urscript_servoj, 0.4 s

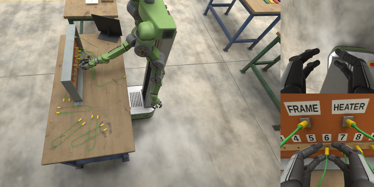R joints -24 -26 48 56 95 26 -12, 602 -66 943, 96 2 -28, 2 -100 -1, 22, tips 18 -19 147, 18 19 146, -18 7 143, -18 -11 145. L joints -17 -43 24 20 0 -21 -153, -148 275 571, -27 11 -96, 96 1 -27, 40, tips 18 28 147, 18 -28 147, -18 -28 147, -18 28 147. Torso joints 824. Base. Camera 267 940 2112, -14 -48 -87, -99 14 8
servoj([-0.4212, -0.4625, 0.8363, 0.9741, 1.6648, 0.4536, -0.2128]) # right
rq_move(210) # right
set_thumb([0.018, -0.019, 0.147]) # right
set_index([0.018, 0.019, 0.146]) # right
set_middle([-0.018, 0.007, 0.143]) # right
set_ring([-0.018, -0.011, 0.145]) # right
servoj([-0.2960, -0.7533, 0.4202, 0.3505, -0.0020, -0.3660, -2.6695]) # left
rq_move(174) # left
set_thumb([0.018, 0.028, 0.147]) # left
set_index([0.018, -0.028, 0.147]) # left
set_middle([-0.018, -0.028, 0.147]) # left
set_ring([-0.018, 0.028, 0.147]) # left
set_torso([0.824])
set_base([0.000, 0.000, 0.0000])

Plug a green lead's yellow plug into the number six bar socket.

servoj([-0.4045, -0.4210, 0.8353, 0.9372, 1.6786, 0.4347, -0.2217]) # right
set_thumb([0.018, -0.018, 0.147]) # right
set_middle([-0.018, -0.009, 0.134]) # right
set_ring([-0.018, 0.005, 0.137]) # right
servoj([-0.2974, -0.7553, 0.4243, 0.3508, 0.0025, -0.3701, -2.6706]) # left
rq_move(173) # left
set_index([0.018, -0.028, 0.146]) # left
set_middle([-0.018, -0.028, 0.146]) # left
set_ring([-0.018, 0.028, 0.146]) # left
set_base([0.000, 0.000, 0.0001])
